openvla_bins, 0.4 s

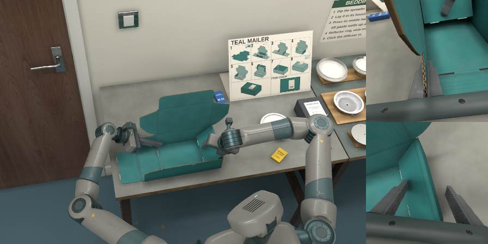R 135 116 1929, -19 20 96, 95 30 13, 86. L -106 93 1965, 80 19 56, 23 77 -60, 3. Base. Camera 1623, 5 -62 -78

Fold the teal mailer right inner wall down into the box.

123 102 149 184 119 72 131 128 128 128 128 128 128 0 128 128 128
